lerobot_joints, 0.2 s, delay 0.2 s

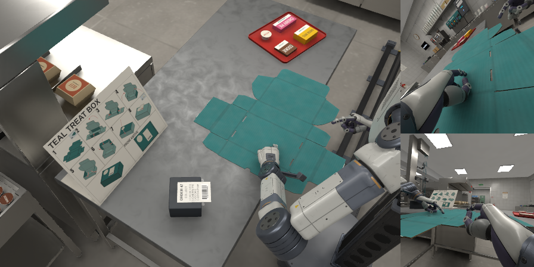R joints -48 24 -12 87 -4 56 42, 188 -182 847, 54 68 -50, 74 -10 67, 0, tips 33 78 94, 29 110 121, 5 40 64, -10 37 59, -22 37 54. L joints 39 49 -97 101 -1 -5 45, 372 84 828, 11 -25 -96, -41 87 -27, 0, tips 33 -78 95, 29 -116 119, 6 -40 64, -10 -37 59, -22 -37 55. Torso joints 861. Base. Camera 225 826 2010, 31 -49 -81, -85 -53 0
{"right_j1.pos": -48.1, "right_j2.pos": 23.9, "right_j3.pos": -11.7, "right_j4.pos": 86.8, "right_j5.pos": -3.9, "right_j6.pos": 56.0, "right_j7.pos": 42.2, "right_grip.pos": 0, "right_thumb_x.pos": 33.1, "right_thumb_y.pos": 77.9, "right_thumb_z.pos": 94.3, "right_index_x.pos": 28.9, "right_index_y.pos": 110.1, "right_index_z.pos": 121.1, "right_middle_x.pos": 5.5, "right_middle_y.pos": 39.8, "right_middle_z.pos": 64.4, "right_ring_x.pos": -9.9, "right_ring_y.pos": 37.4, "right_ring_z.pos": 58.7, "right_little_x.pos": -22.1, "right_little_y.pos": 37.4, "right_little_z.pos": 54.4, "left_j1.pos": 39.2, "left_j2.pos": 48.7, "left_j3.pos": -97.1, "left_j4.pos": 100.6, "left_j5.pos": -0.8, "left_j6.pos": -5.1, "left_j7.pos": 45.3, "left_grip.pos": 0, "left_thumb_x.pos": 32.6, "left_thumb_y.pos": -77.7, "left_thumb_z.pos": 94.5, "left_index_x.pos": 29.1, "left_index_y.pos": -116.3, "left_index_z.pos": 118.6, "left_middle_x.pos": 5.7, "left_middle_y.pos": -40.1, "left_middle_z.pos": 63.9, "left_ring_x.pos": -10.0, "left_ring_y.pos": -37.4, "left_ring_z.pos": 58.6, "left_little_x.pos": -22.3, "left_little_y.pos": -37.5, "left_little_z.pos": 54.8, "t1.pos": 861.5, "forward.pos": 0.0, "left.pos": 0.0, "turn_left.pos": 0.0}

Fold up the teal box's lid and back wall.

{"right_j1.pos": -43.4, "right_j2.pos": 22.4, "right_j3.pos": -14.4, "right_j4.pos": 74.8, "right_j5.pos": -2.7, "right_j6.pos": 70.9, "right_j7.pos": 44.8, "right_grip.pos": 0, "right_thumb_x.pos": 32.8, "right_thumb_y.pos": 78.2, "right_thumb_z.pos": 94.7, "right_index_x.pos": 29.2, "right_index_y.pos": 110.1, "right_index_z.pos": 121.2, "right_middle_x.pos": 5.4, "right_middle_y.pos": 40.1, "right_middle_z.pos": 64.8, "right_ring_x.pos": -10.0, "right_ring_y.pos": 37.4, "right_ring_z.pos": 58.6, "right_little_x.pos": -21.9, "right_little_y.pos": 37.4, "right_little_z.pos": 54.3, "left_j1.pos": 39.2, "left_j2.pos": 47.8, "left_j3.pos": -97.8, "left_j4.pos": 99.4, "left_j5.pos": -0.7, "left_j6.pos": -5.9, "left_j7.pos": 45.4, "left_grip.pos": 1, "left_thumb_x.pos": 32.5, "left_thumb_y.pos": -77.7, "left_thumb_z.pos": 94.5, "left_index_x.pos": 29.1, "left_index_y.pos": -108.1, "left_index_z.pos": 121.7, "left_middle_x.pos": 5.7, "left_middle_y.pos": -40.1, "left_middle_z.pos": 64.4, "left_ring_x.pos": -10.1, "left_ring_y.pos": -37.4, "left_ring_z.pos": 58.5, "left_little_x.pos": -22.1, "left_little_y.pos": -37.5, "left_little_z.pos": 54.7, "t1.pos": 860.8, "forward.pos": 0.0, "left.pos": -0.1, "turn_left.pos": 0.0}
